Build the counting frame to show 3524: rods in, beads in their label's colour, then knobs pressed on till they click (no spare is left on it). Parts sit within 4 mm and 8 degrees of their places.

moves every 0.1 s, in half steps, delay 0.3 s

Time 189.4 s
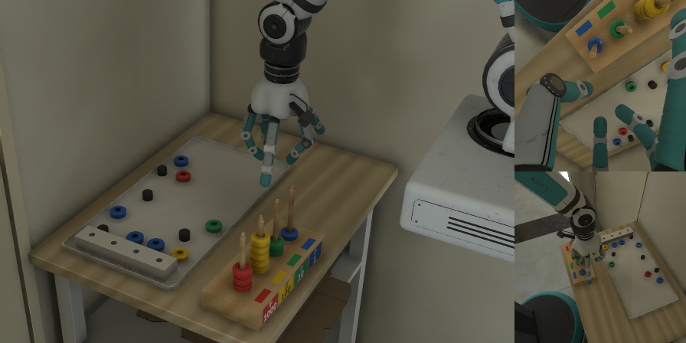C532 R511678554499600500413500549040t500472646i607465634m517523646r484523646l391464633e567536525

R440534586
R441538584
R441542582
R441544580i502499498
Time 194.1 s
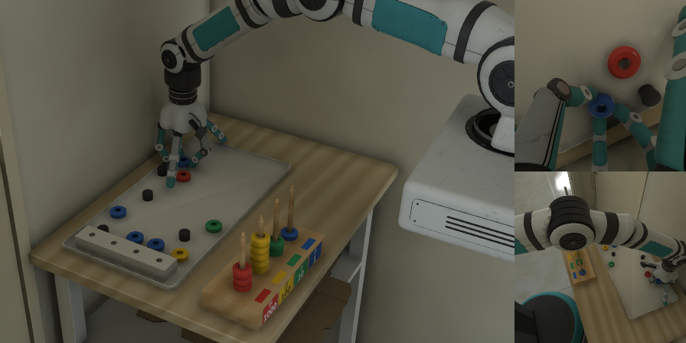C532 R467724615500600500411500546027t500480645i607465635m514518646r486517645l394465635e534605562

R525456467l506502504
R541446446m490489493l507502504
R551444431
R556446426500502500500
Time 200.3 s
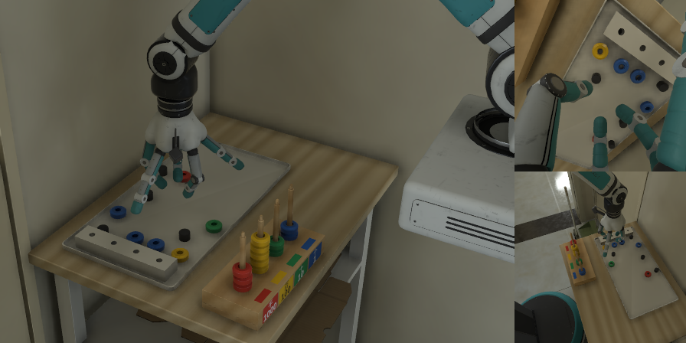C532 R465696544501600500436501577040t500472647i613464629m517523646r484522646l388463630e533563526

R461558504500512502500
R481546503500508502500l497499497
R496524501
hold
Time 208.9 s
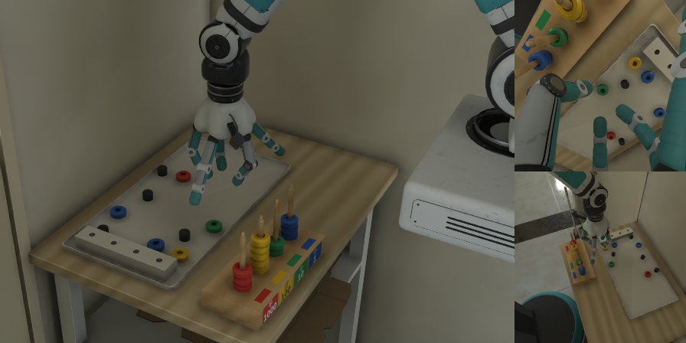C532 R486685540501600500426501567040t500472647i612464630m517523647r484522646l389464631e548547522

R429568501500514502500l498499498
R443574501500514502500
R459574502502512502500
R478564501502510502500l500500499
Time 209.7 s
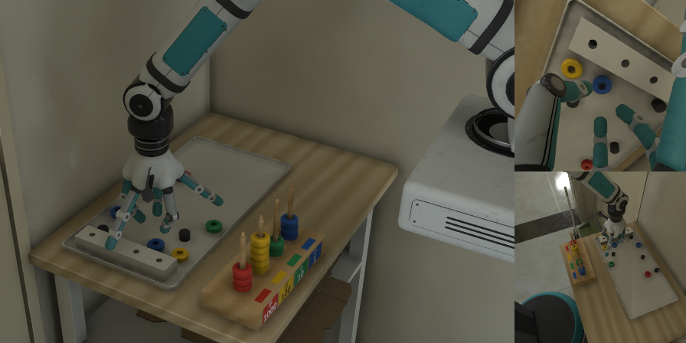C532 R460713540501600500440500580041t500472647i612464630m517523647r484523647l388464630e526575525

hold
Rl500500501
hold
R502502502t500497500m502502500r498502500
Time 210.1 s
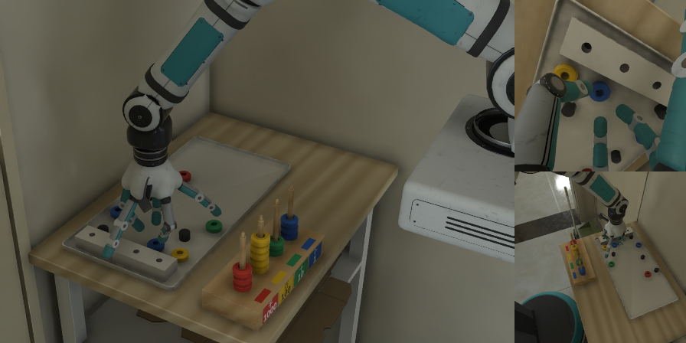C532 R459715540500600500441500581041t500472647i612464630m517523647r484523647l387463629e525575525

R499510504t500496500m502503500r498503500l499500499
R499518504t500497500
R502524502
R502528500l498499498
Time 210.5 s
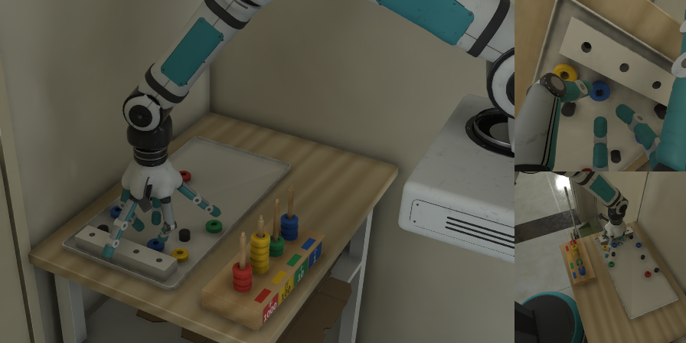C532 R459715540500600500441500581043t500470647i612464630m517524647r483524647l389464631e525576525

R502526500
R502520500
R502512500
hold
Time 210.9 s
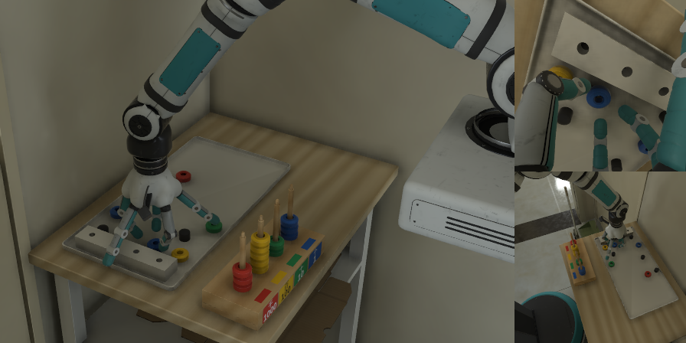C532 R459721540500600500441500581048t500468647i612464630m519526647r482526647l388464630e523581525

hold
R504500501t500502500m499498500r501498500
Rt500505500m497495500r503495500
Rt500509500m495493500
Rt500505500m497495500r503495500
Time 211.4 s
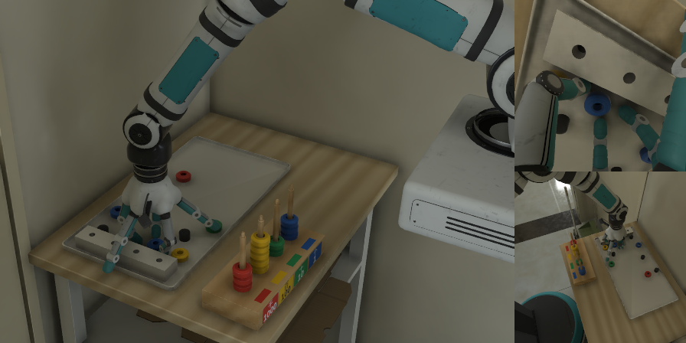C532 R459724540500600500441500581048t500468647i612464630m519526647r481526647l387463629e522582526

Rt500505500m497495500r503495500
Rt500502500m499499500r502498500
Rt500505498i499500501m497496498r503497498l501500501
Rt500511495i495501504m494492496r506493496l503501503
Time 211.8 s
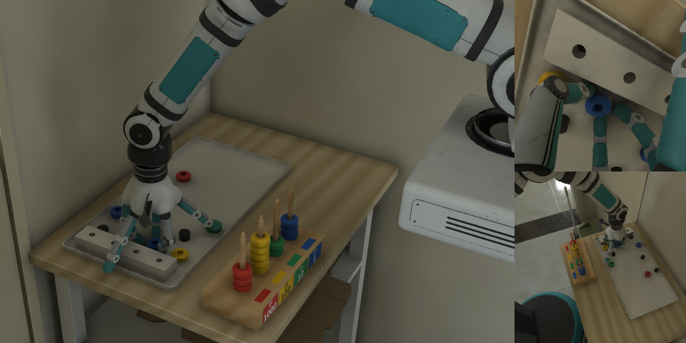C532 R459724540500600500441500581034t500476647i612464630m515520647r485521647l387463629e522582526

R502498500t500516492i494502505m491488493r508489493l506502506
Rt500515492i494502505r508489493l508503507
Ri494502505l507502506
Ri494502505l506502505
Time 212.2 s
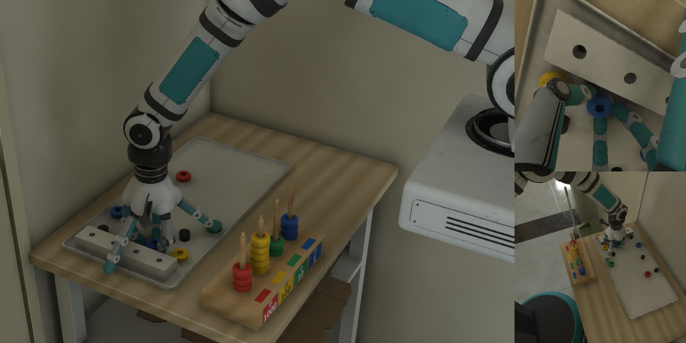C532 R459724540500600500441500581027t500479646i609464632m513518646r487518646l389464631e522582526

Ri494502504l505502504
Ri494502504
Ri494502504
Ri493502504
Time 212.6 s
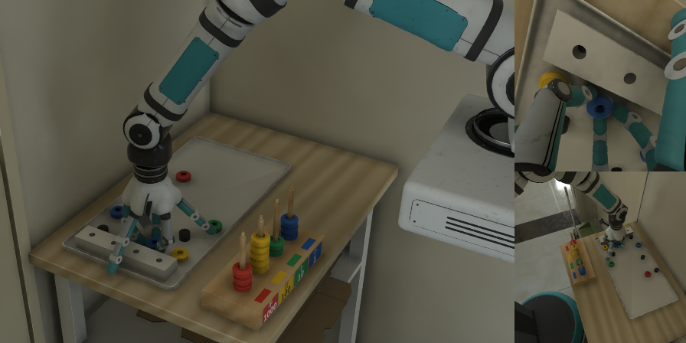C532 R459724540500600500441500581026t500480646i603466637m513517646r487518646l396466637e522582526

R504496501
R512480502500498500500
R524460502500494500500i496501502l501500500
R546444501500490500500
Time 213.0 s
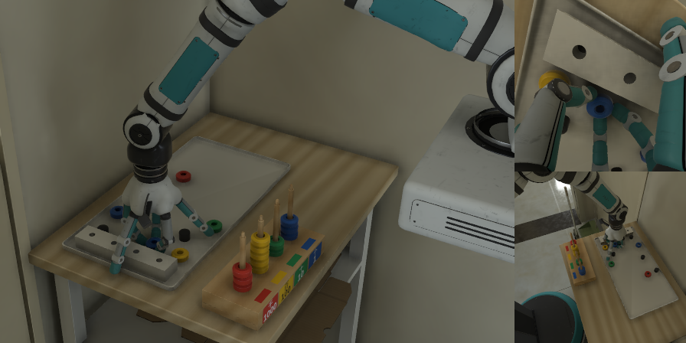C532 R459724540500600500441500581026t500480646i596469642m513517646r487518646l400468640e522582526

R567436500500486500500
R577432500500484500500i498501501l504501502
R583434501500484500500m491489493l506502503
R585436501500484500500
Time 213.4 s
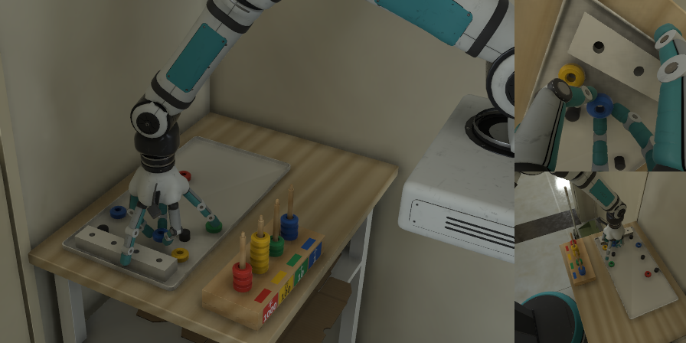C532 R466715540500600500436500577026t500480646i591470645m513517646r487518646l401468640e529569525

R587438501500484500500l505502503
R587438501500484498500r509490494l505502502
R589438500500484498500
R589440500500484498500
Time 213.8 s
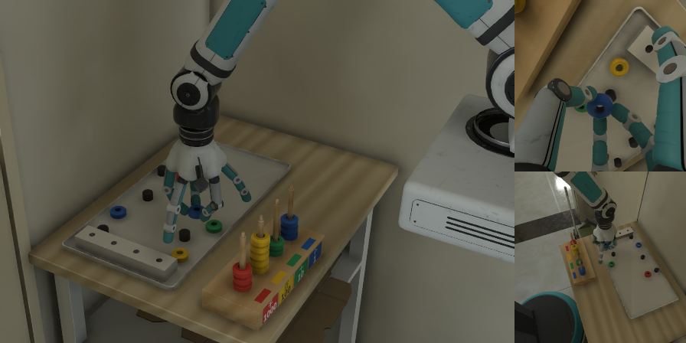C532 R483701540499600500427499569026t500480646i589471645m512517646r487518646l407470643e542553524

R589442502498484498500
R587446501498484498500
R585450501500486500500
R573464501500488500500
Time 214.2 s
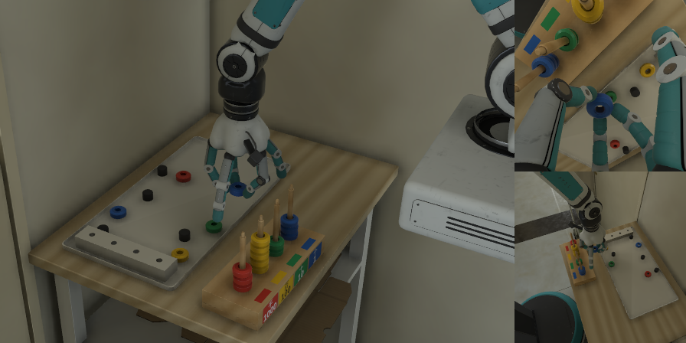C532 R502688540499600500419499559026t500480646i589471645m512517646r487518646l411471645e559539522

R557480501500490498500
R530492501
hold
hold
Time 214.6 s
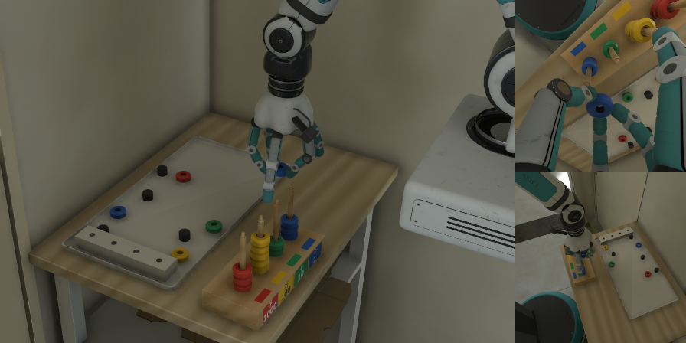C532 R519679540499600500414499551026t500480646i589471645m512517646r487518646l411471645e574532518

hold
R502514498
R503528496
R503536496
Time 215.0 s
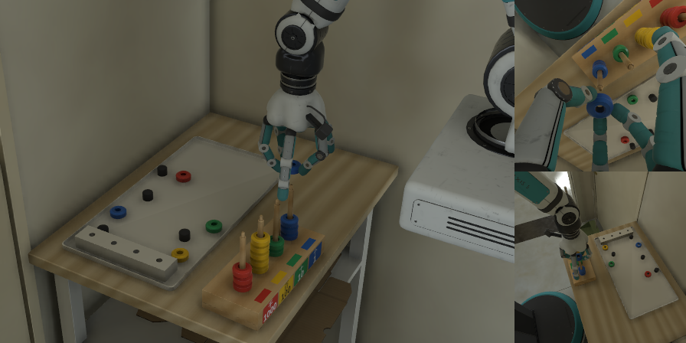C532 R521679540500600500413500550026t500480646i589471645m512517646r487518646l411471645e575532518

R502536498
R504538501
R504542501
R504552501
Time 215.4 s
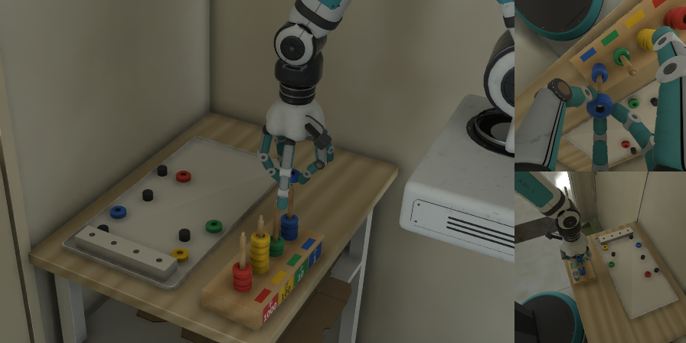C532 R521685539500600500413500550026t500480646i589471645m512517646r487518646l411471645e568535520

R504560503
R504552503
R504536501
R504518501
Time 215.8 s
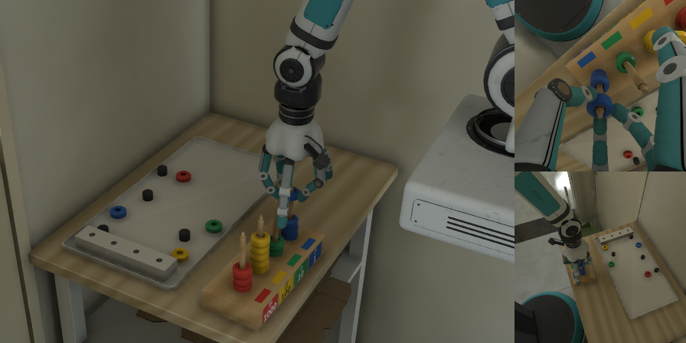C532 R521694539500600500413500550026t500480646i589471645m512517646r487518646l411471645e561539523

hold
hold
hold
R502500500t500507497m496494497r505495497
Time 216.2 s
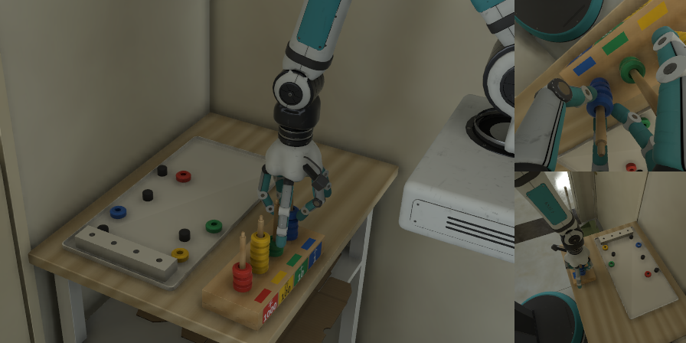C532 R521703539500600500413500550026t500480646i589471645m512517646r487518646l411471645e553544527

Rt500499500m500499500r500499500
Rm500501500r500501500
R504496501m500501500r500501500
R504476501t500500499r500501499
R502454500t500499500i502500499m501501500r499501500l498499499
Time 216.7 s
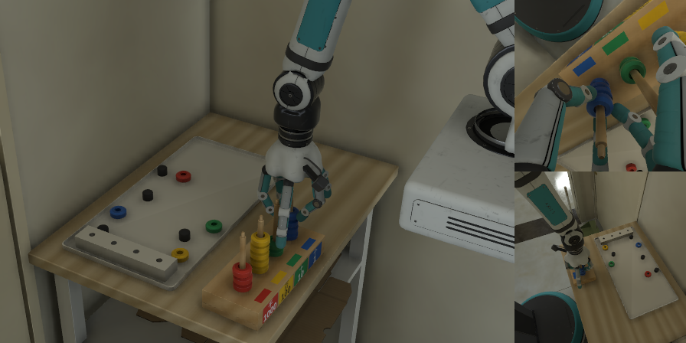C532 R521703539500600500413500550029t500478646i589471645m513518646r486518646l411471645e553544527

R496430501500496500500t500494500i504499498m503504500r497504500l496499498
R487416504500492500500t500494500i513496492r497504500l486495493
R472422508500492500500t500495500i513496492r498503500l484495491
R454440509500494500500i513496491l487496491
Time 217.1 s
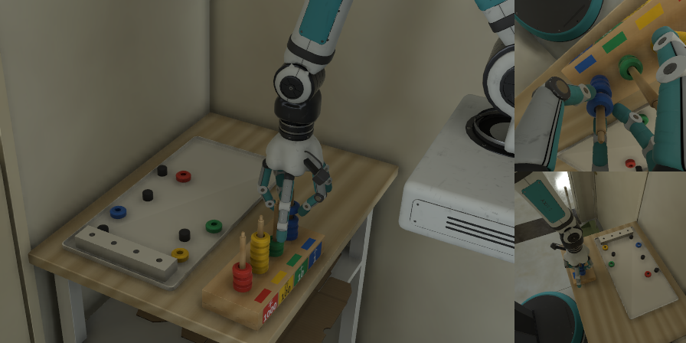C532 R521696539500600500413500549032t500477646i590471645m514519647r485520646l410471644e561539523

R433470514498494500500t500499501i510496492m501501500l492497494
R418498518498492500500i508497493l493497493
R414526517500492500500i506498495l494498495
R415542515500492500500
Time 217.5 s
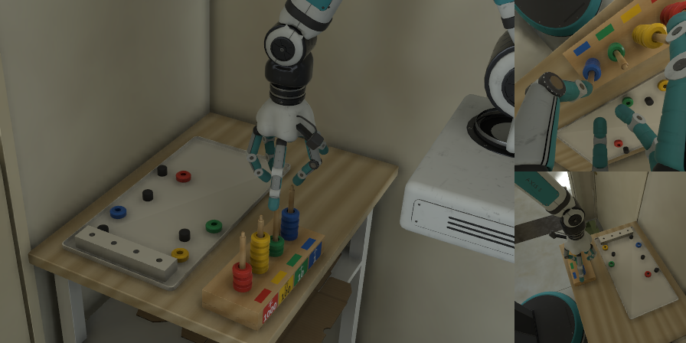C532 R513681541500600500410499545041t500471646i604466636m516523647r483523646l394466635e566535520

R419552516500492502500
R425558515500492502500i501500499
R431564514502492502500
R435568514502492502500
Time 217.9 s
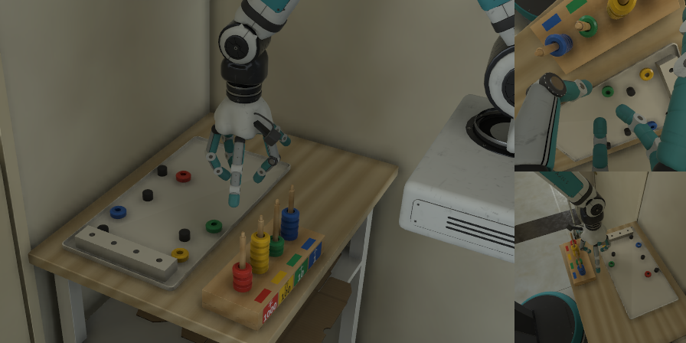C532 R497686544501600500408501540042t500471647i611464630m517523647r483523646l387463629e555543524

R442570511500492502500
R452568509500494502500
R469558507500494502500
R483542505
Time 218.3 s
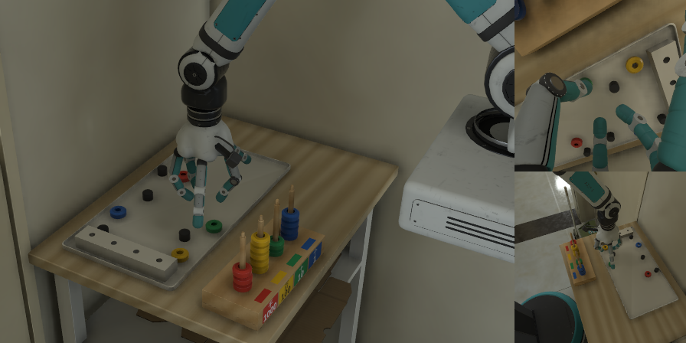C532 R479702547500600500406500533042t500471647i612464629m517523647r483523646l387463629e536561528

R493522503
hold
hold
hold
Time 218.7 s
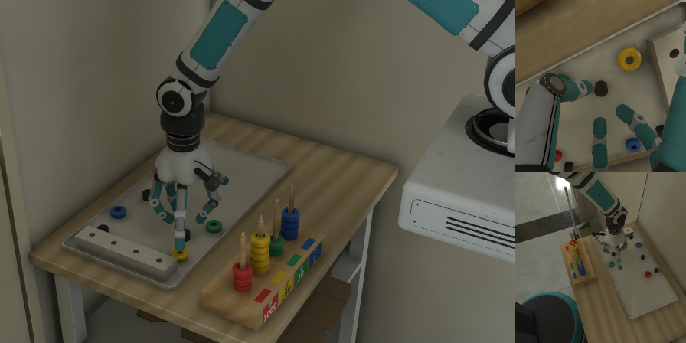C532 R472714548500600499405501530042t500471647i612464629m517523647r483523646l387463629e530570530

R502518500t500502500m499498500
R502538502t500506500m497496500r503497501
R504540501t500509500m495493500r505494501
R504526501t500511500m494491500r506491500
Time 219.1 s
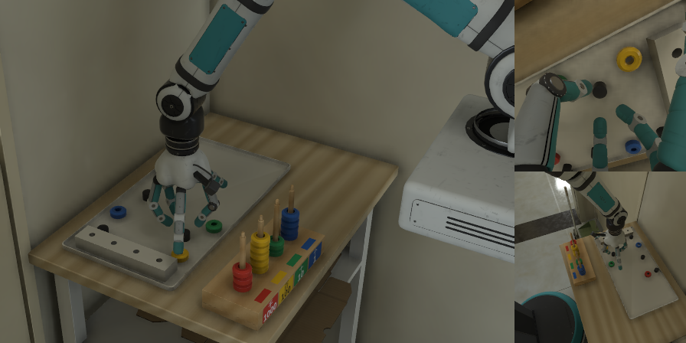C532 R472714548500600500405500530042t500471647i612464629m517523647r483523646l387463629e530570530

R502510500t500506500m497495500
Rt500505499m496495499r504495499
Rm498498499r501499499
Rt500508496i499500501m496494497r504495497l502501501
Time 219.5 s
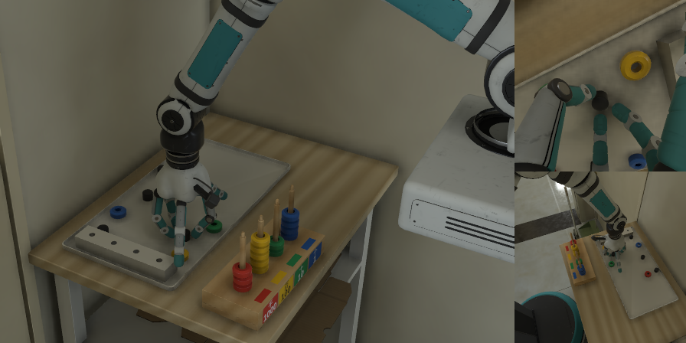C532 R472722548500600500405500530027t500480647i612464629m513517647r487518647l387463629e527575531

Rt500513493i497501503m493491494r507491494l505501504
R504496501t500516491i494502505m491488492r508489493l506502505
R507480495t500514492i494502505l506502505
R512460486500502500500t500514492i494502505r508489493l506502505
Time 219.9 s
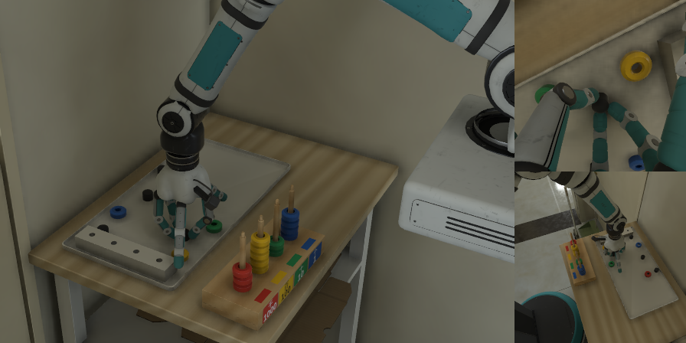C532 R472722548500600500405500530017t500485646i612464629m510514647r490514646l389464631e527575531

R521442469500506500500i494502505l506502505
R531434454500508500500i494502504l506502504
R539432443500508500500i494502504l506502504
R542432440500508500500i493502504l506502504
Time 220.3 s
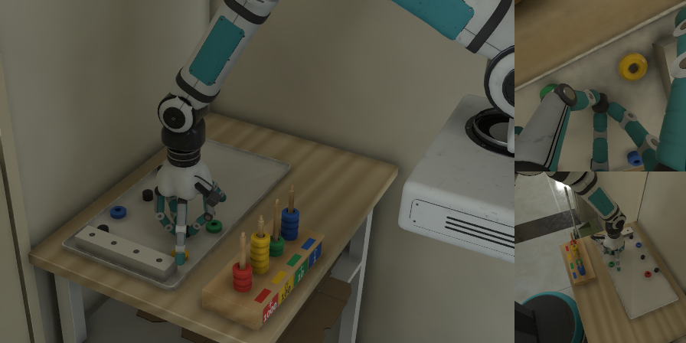C532 R474717546500600500405500531016t500486646i605466635m510513646r490514646l396466636e530568528

R542432438500508500500i493502504l507502504
R542432438500510500500i494502504l505502503
R542434436498510498500i495502503
R542436436498508498500i495502503l503501501
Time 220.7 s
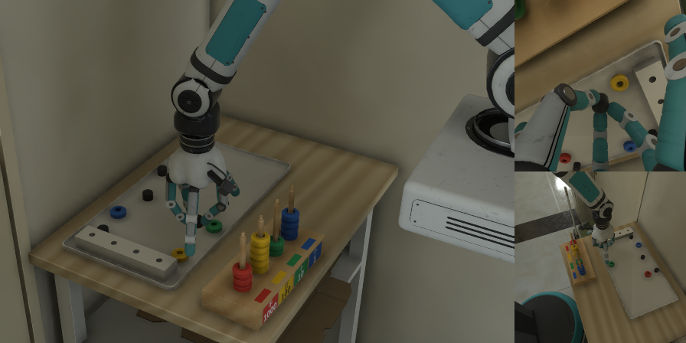C532 R481702534499600500407499537016t500486646i597469640m510513646r490514646l403468641e540554520

R545436434498508500500
R545438434500508500500
R544444436500508500500l502501501
R539454441498508500500
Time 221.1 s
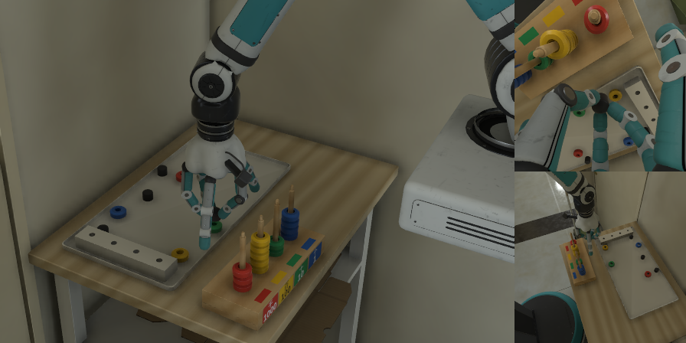C532 R489690521500600500410500543016t500486646i592470644m510513646r490514646l408470644e549545514

R529474458498506498500
R520494475
R510502487
hold
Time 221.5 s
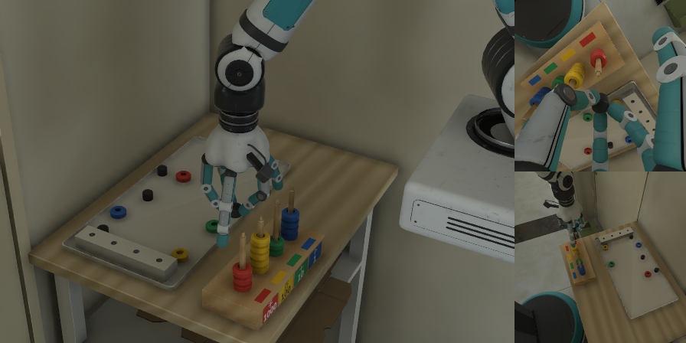C532 R499677506499600500413499549016t500486646i590471645m510513646r490514646l410471645e564535506

hold
hold
R502514500
R505528497
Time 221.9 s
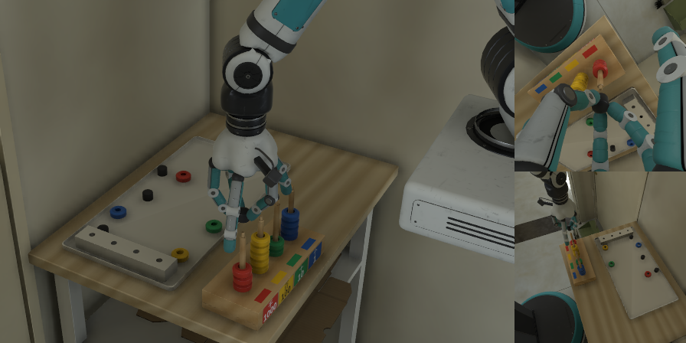C532 R500678503500600500413500549016t500486646i590471645m510513646r490514646l411471645e564535505

R503526496
R502516500
R504510503
R504508503
